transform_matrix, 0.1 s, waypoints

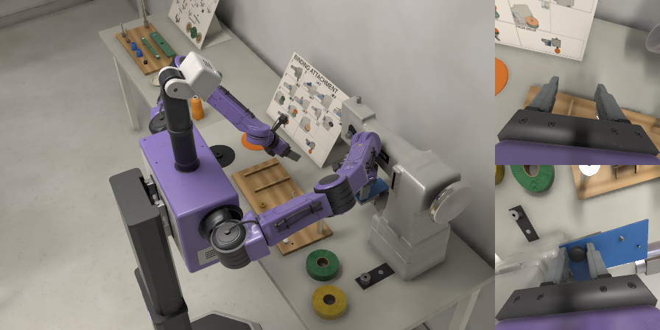R 598 -42 210, 0 0 -100, 6 100 0, 34. L 514 292 153, 64 6 -76, 11 -99 1, 66. Base. Camera -205 -1096 1627, 26 67 -70, 91 -42 -6
right matrix: -0.998 0.058 -0.005 0.598 0.058 0.998 -0.002 -0.042 0.005 -0.002 -1.000 0.210; gripper: 0.034
left matrix: 0.759 0.106 0.643 0.514 0.085 -0.994 0.064 0.292 0.646 0.006 -0.763 0.153; gripper: 0.066
base: 0.000 0.000 0.000

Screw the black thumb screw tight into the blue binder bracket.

right matrix: -0.996 -0.087 -0.005 0.598 -0.087 0.996 -0.004 -0.042 0.006 -0.003 -1.000 0.210
left matrix: 0.758 0.106 0.644 0.514 0.083 -0.994 0.067 0.292 0.647 0.003 -0.762 0.154
base: 0.000 0.000 0.001
